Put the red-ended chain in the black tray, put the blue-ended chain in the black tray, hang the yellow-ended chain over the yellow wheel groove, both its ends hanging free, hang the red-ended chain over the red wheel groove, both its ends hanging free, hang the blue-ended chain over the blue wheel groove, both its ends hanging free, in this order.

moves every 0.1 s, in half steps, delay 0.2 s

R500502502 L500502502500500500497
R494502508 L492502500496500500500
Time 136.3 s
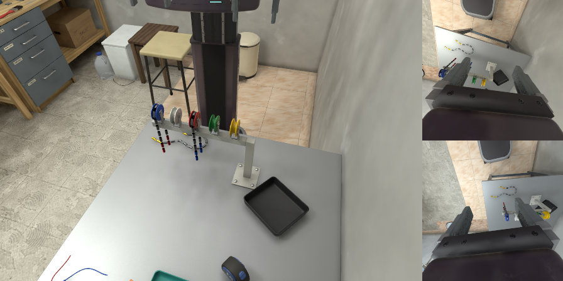C548 R452575454500600501598500479094e444477508 L526582436500600501598500479094e531478486

R484502516 L478504496492502502492
R466500530 L456508488484504504500
R446502546 L430512477474504508488
R434502553 L404514469466506512500
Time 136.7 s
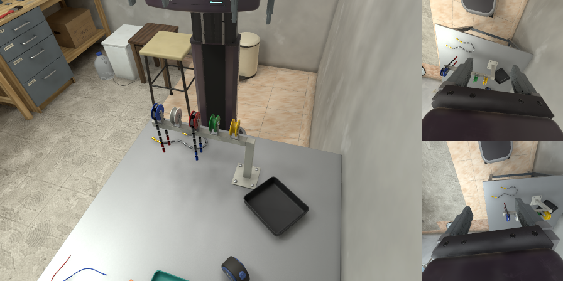C548 R449575457500600501598500479094e443476512 L521583434499600495597500477083e530478486

R434502555 L384516463458508518488
R444502547 L372518459454512524500
R462502532 L366516457456516530488
R482502516 L366514459458518532500
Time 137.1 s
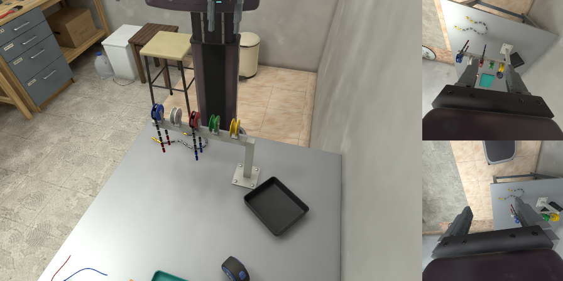C548 R435575468501600500598499479094e441475521 L498587426487593467596503471059e523480485

R494502506 L364514461456518530492
L374512467456512522500
L396508471458502512497
L424506479464494502500
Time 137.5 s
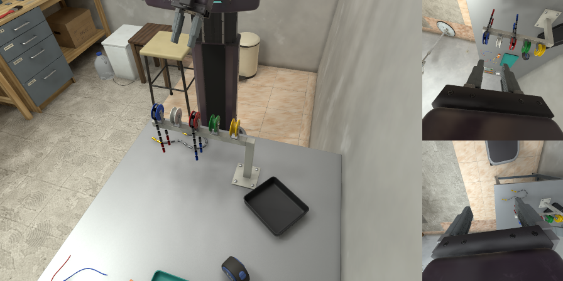C548 R433575470500600501598500479094e441474523 L470590416466574443590509458039e510487477

L454504490472490498500
L478502496482492498500
hold
L500502500
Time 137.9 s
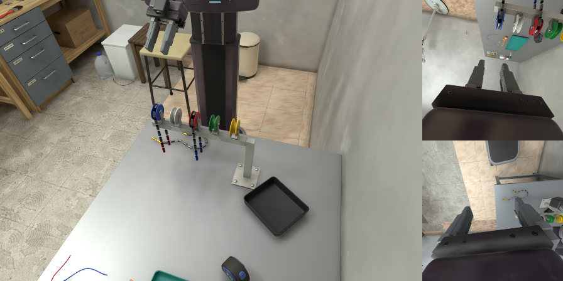C548 R432575470500600501598500479094e441474523 L458591413470561427593500463036e498494476

hold
L502502502
hold
hold
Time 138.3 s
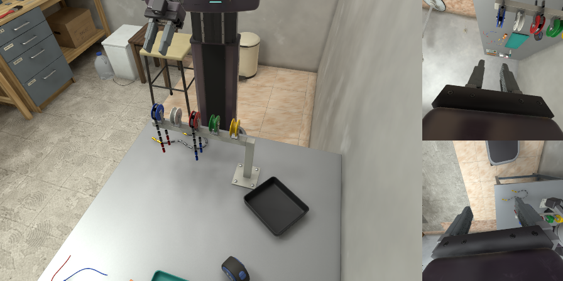C548 R433575470500600501598500479094e441474523 L458591413470561426593500463036e498494476

R502502502 L502502504
L504502504
hold
R502502502
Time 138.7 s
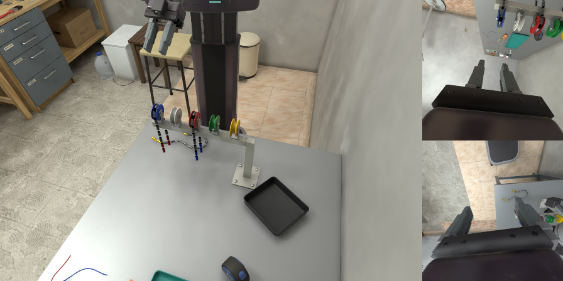C548 R432575470500600501598500479094e441474523 L458591413470561426593500463036e498494476

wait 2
R502508502e500506504 L502508502e502504502
R502518502e500516504 L502518502e502514502
R502528502e500526504 L502528502e504524504
R502536502e500534504 L500536500e504532504
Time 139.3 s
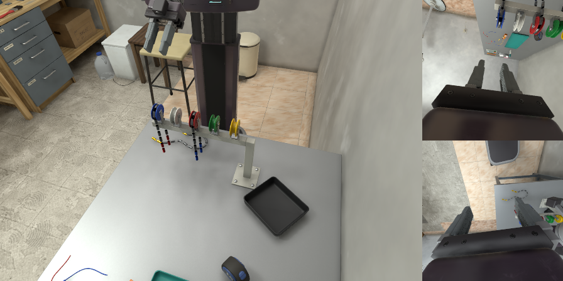C548 R433577470500600501598500479094e440476523 L458592413470561426593500463036e498496476

R502546502e500540502 L502544500e500538500
R502552502e500542498 L502552502e496544498
R502550502e500542498 L502552502e498544500
R502544500e500540502 L502544502e502538502
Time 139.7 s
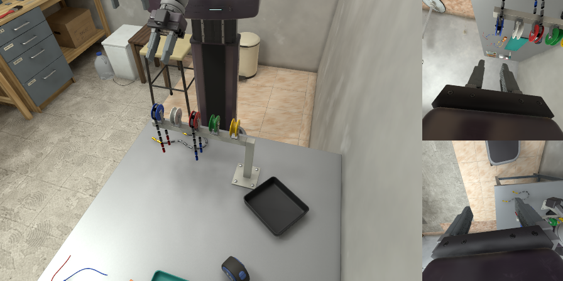C548 R433585471500600501598500479094e440485522 L458601413470561426593500463036e497505475

R502542502e500540504 L502542502e504536502
R502540502e500540504 L502540502e502536502
R500540502e500540506 L502540502e504536504
R500540502e500540506 L502540502e504536504
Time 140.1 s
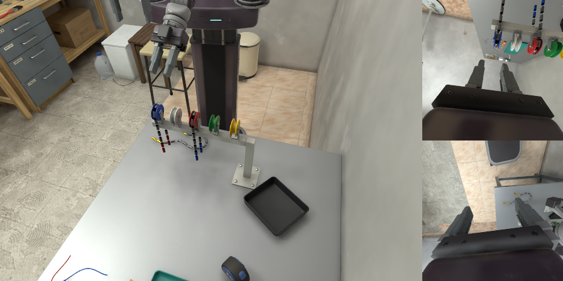C548 R433595471500600501598500479094e440494521 L458611413470561426593500463036e497514475

R502544502e500540502 L502544502e502538502
R502542500e500540504 L502542500e502538502
R502542500e500540504 L502540500e502536502
R502542502e500540504 L502542502e502538502
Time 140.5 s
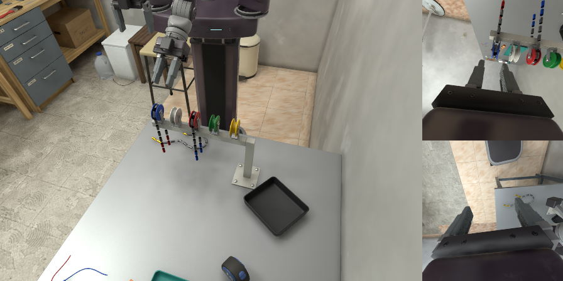C548 R433604471500600501598500479094e440503521 L458620413470561426593500463036e497523475

R502540502e500540506 L500542502e504538504
R502542502e500540504 L500542502e502538502
R502542502e500540502 L502542502e502536502
R502542502e500540504 L502542502e504536502
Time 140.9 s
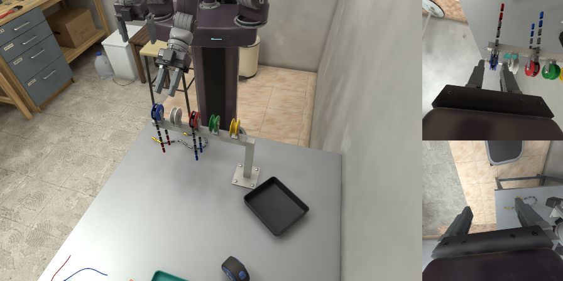C548 R433613470500600501598500479094e440512521 L458628413470561426593500463036e497532475

R502540502e500540506 L502538500e504534504
R502542502e500540504 L502540502e504536502
R500542500e500540504 L502542502e502536502
R500540500e500540506 L502540502e504536504
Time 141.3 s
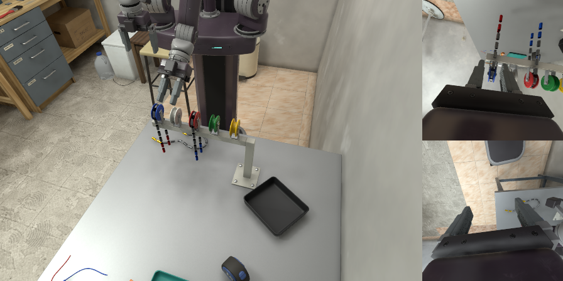C548 R433622471500600501598500479094e440520521 L458637413470561426593500463036e497541475

R502532502e502540512 L502534500e508532506
R502524502e502532514 L502524500e508522508
R502514502 L502514502e506510506
hold
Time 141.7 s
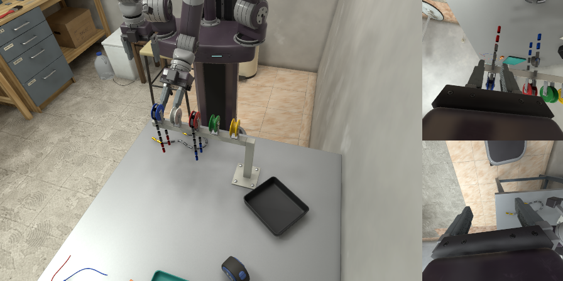C548 R433630470500600501598500479094e441529523 L458645413470561426593500463036e498548476

hold
L498508496
L496514488500500500496
L494524476
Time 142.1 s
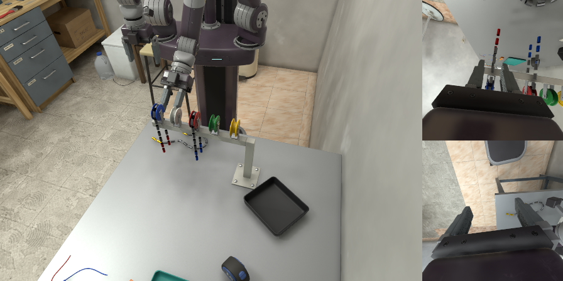C548 R433630471500600501598500479094e441530523 L458646413470561426593500463036e498549476

L492530468500500500497
L490534464
L490532466
L494524476
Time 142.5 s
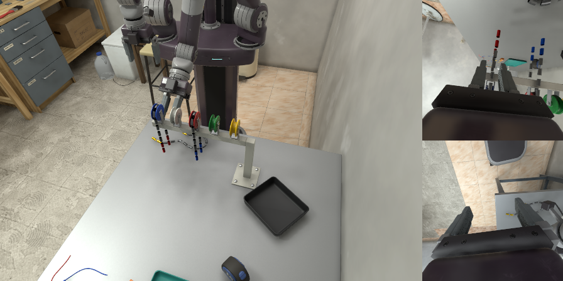C548 R433631470500600501598500479094e441530523 L456651407471561427593500463029e495555470

L496516484
hold
hold
L502502502500500500471
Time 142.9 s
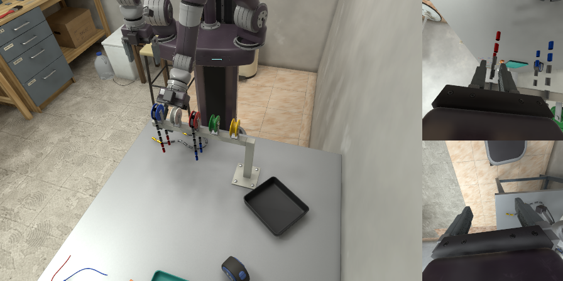C548 R433631470500600501598500479094e441530523 L455656402470561426593500463029e493559466

hold
hold
hold
hold
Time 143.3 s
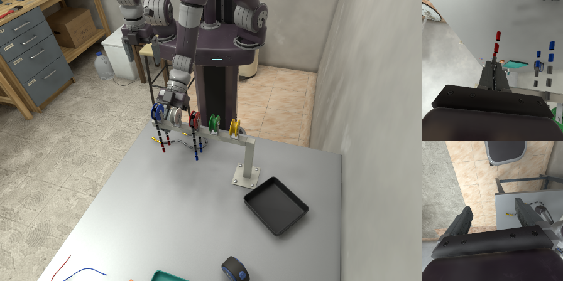C548 R433631470500600501598500479094e441530523 L455656402470561427593500463007e493559466

hold
hold
hold
hold
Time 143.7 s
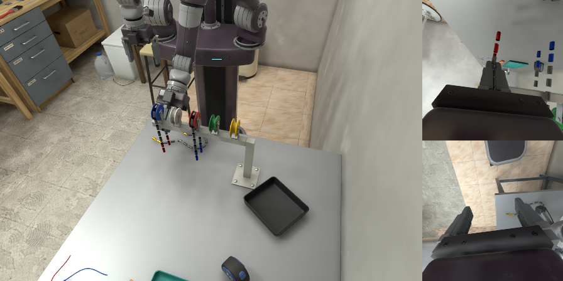C548 R433631470500600501598500479094e441530523 L455656402470561427593500463007e493559466

hold
hold
hold
L502498506
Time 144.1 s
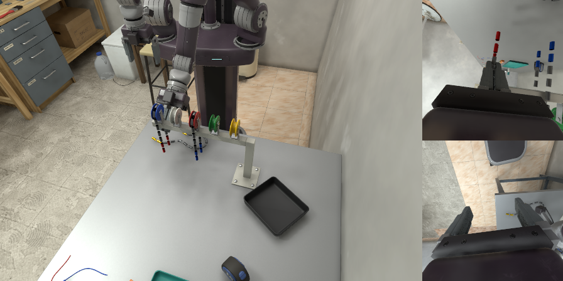C548 R433631470500600501598500479094e441530523 L455656402470561427593500463007e493559466

L504494510
L506486514
L508478520
L510470524498502500500
L510460524498502502500
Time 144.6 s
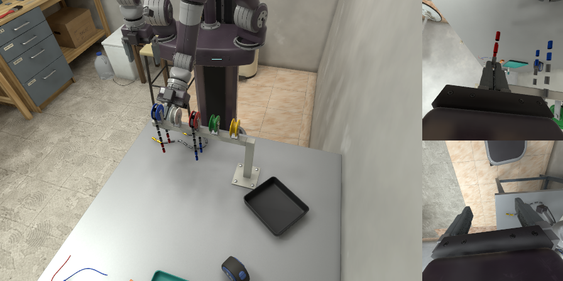C548 R433631470500600501598500479094e441530523 L456653405470561427593500463007e494555469

L508446522496504502500
L506434522494506502500
L506422520494510504500
L506414516492512506500
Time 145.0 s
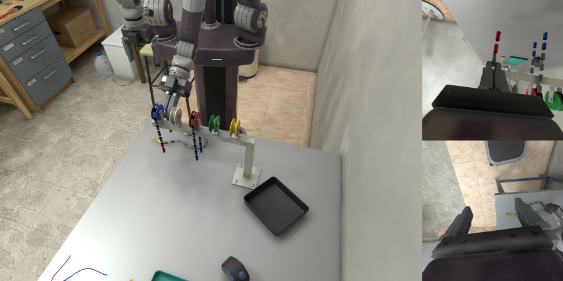C548 R433631470500600501598500479094e441530523 L457643409468559426592500460007e501547476

L504408508490512506500
L502408500490514506500
L498410490490514506500
L494418482490514506500
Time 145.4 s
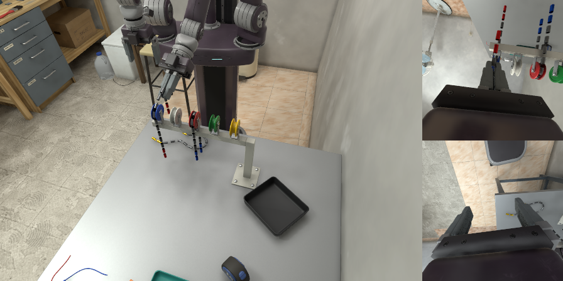C548 R433631471500600501598500479094e441530523 L458623412459553426588501452007e513538486

L492430474490514506500
L490442470490512504500
L490456464492510504500
L490468460494508504500
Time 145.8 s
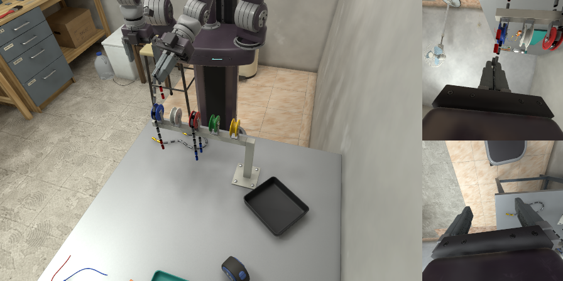C548 R433631471500600501598500479094e441530523 L456606407449546427582501443007e519534490

L494480452494506504500
L500490444494504502500
L511496442496504502500
L520498444
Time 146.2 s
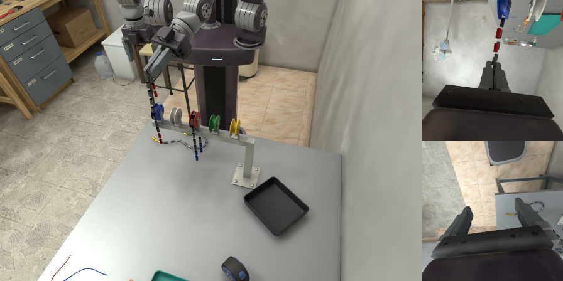C548 R433631471500600501598500479094e441530523 L454600397443541429578500438007e518536484

L534498446
L548498448498502500500
L564500451
L576502453500500500500
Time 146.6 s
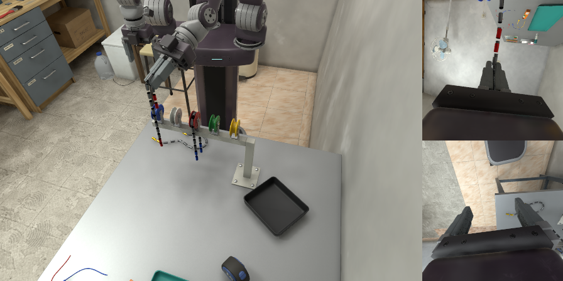C548 R433631470500600501598500479094e441530523 L459599384442540429577500436007e519538476

L586500457502498498500
L594500463
L600502465
L604502467502500498500
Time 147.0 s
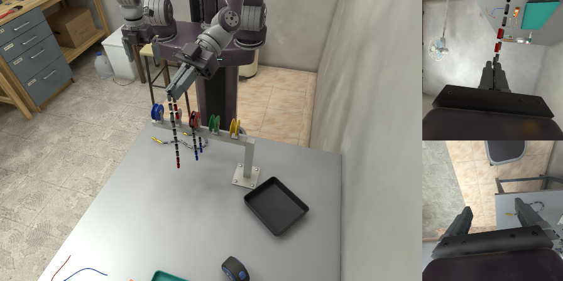C548 R433631470500600501598500479094e441530523 L476599374442541430577500436007e526539471

L604502469
L604502469500498498500
L602504473500498498500
L602510477502500498500
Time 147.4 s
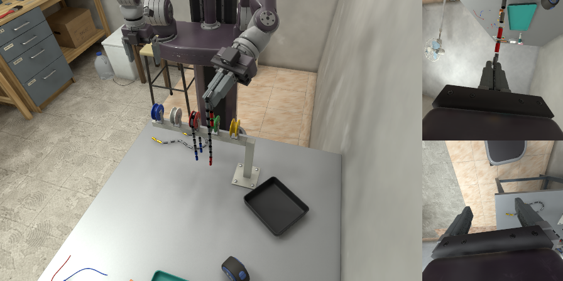C548 R433631470500600501598500479094e441530523 L499599366442543431577500436007e535541466

L600516483502500498500
L596520489502498496500
L588522497
L580522501
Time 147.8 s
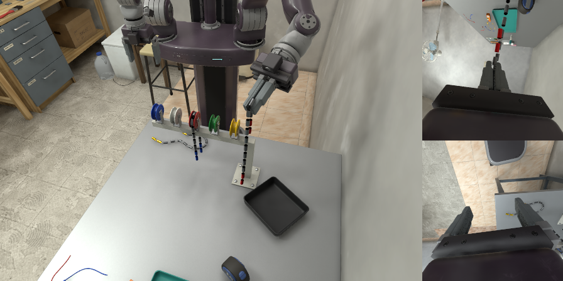C548 R433631470500600501598500479094e441530523 L522602361442545432577500436007e544545461

L570524505502500498500
L558524507
L544522508
L534520510
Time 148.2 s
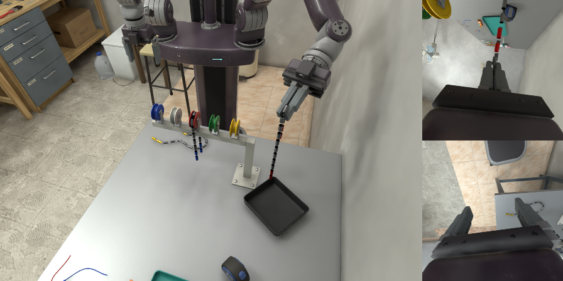C548 R433631470500600501598500479094e441530523 L540607361443546432577500436007e552549458

L522514510500498498500
L512508508
hold
L500502502
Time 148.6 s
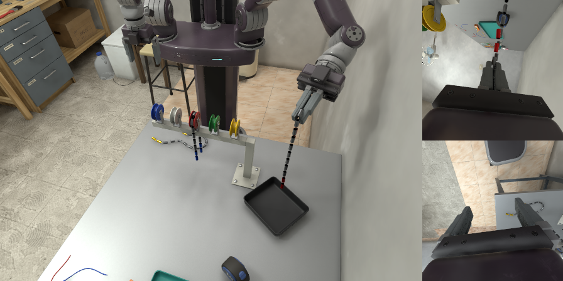C548 R433631470500600501598500479094e441530523 L546610362444547432577500436007e555550458

hold
hold
hold
hold
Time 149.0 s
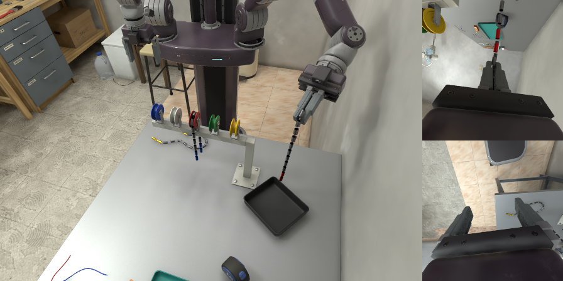C548 R433631470500600501598500479094e441530523 L546611362444547432577500436007e555550458

hold
L496498504
hold
L498500502
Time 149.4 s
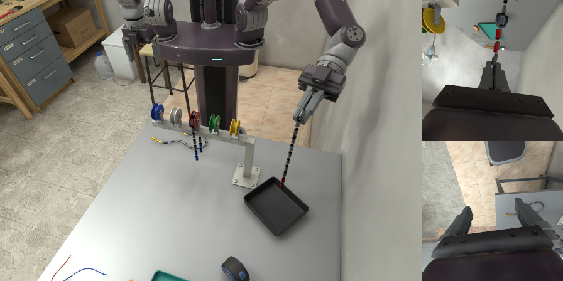C548 R433631470500600501598500479094e441530523 L546610362444547432577500436007e555550458

hold
hold
hold
hold
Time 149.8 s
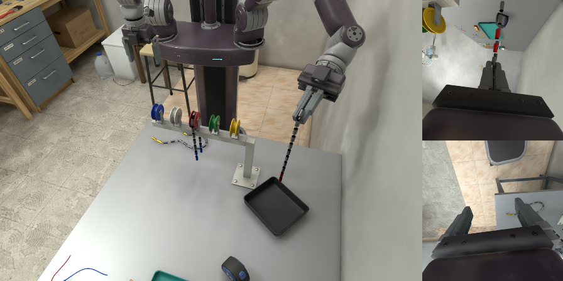C548 R433631470500600501598500479094e441530523 L546610362444547432577500436007e555550458

hold
hold
hold
hold
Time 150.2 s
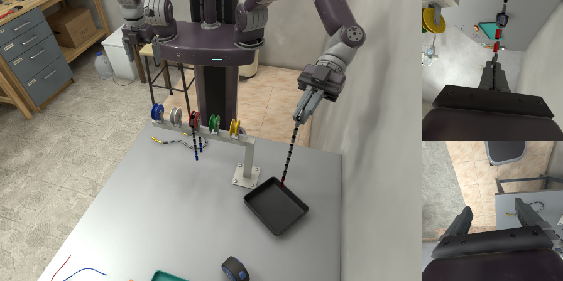C548 R433631470500600501598500479094e441530523 L546610362444547432577500436007e555550458

hold
hold
hold
hold
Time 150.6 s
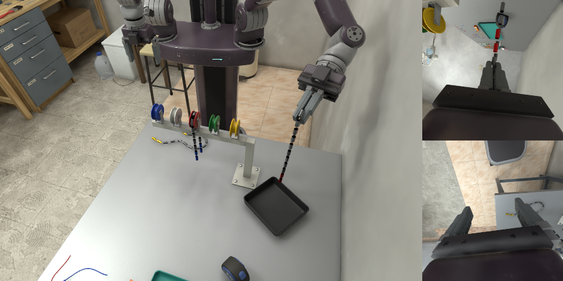C548 R433631470500600501598500479094e441530523 L546610362444547432577500436007e555550458

hold
hold
hold
hold
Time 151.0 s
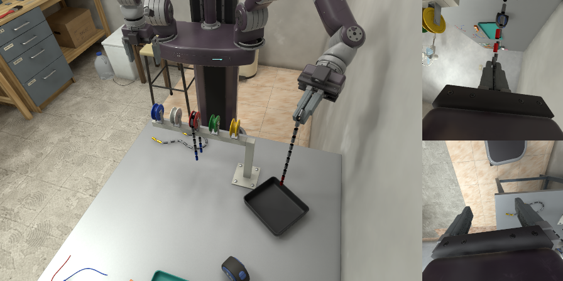C548 R433631470500600501598500479094e441530523 L546610362444547432577500436007e555550458

hold
hold
hold
hold
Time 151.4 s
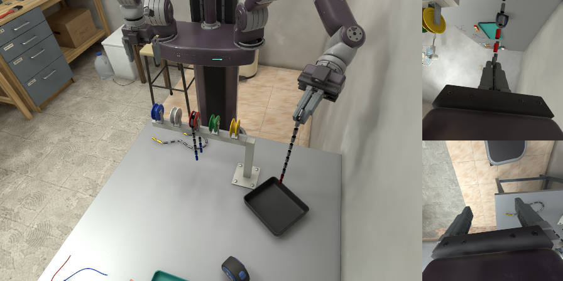C548 R433631470500600501598500479094e441530523 L546610362444547432577500436007e555550458

hold
hold
hold
hold
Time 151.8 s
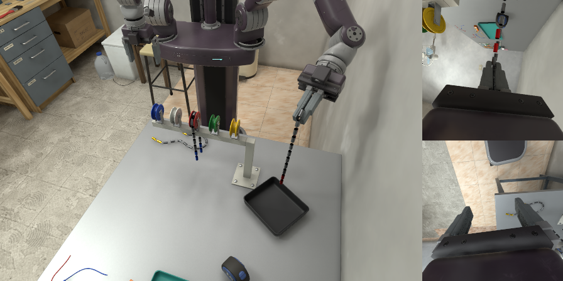C548 R433631470500600501598500479094e441530523 L546610362444547432577500436007e555550458

hold
hold
hold
hold
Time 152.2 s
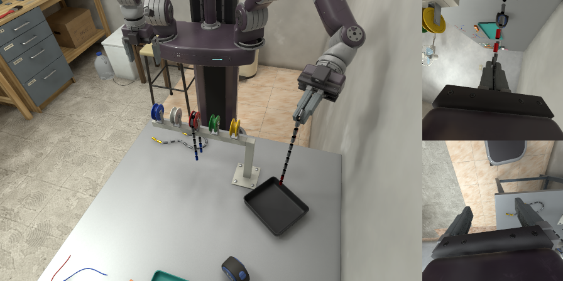C548 R433631470500600501598500479094e441530523 L546610362444547432577500436007e555550458

hold
L500508502
L500516500
L500530498
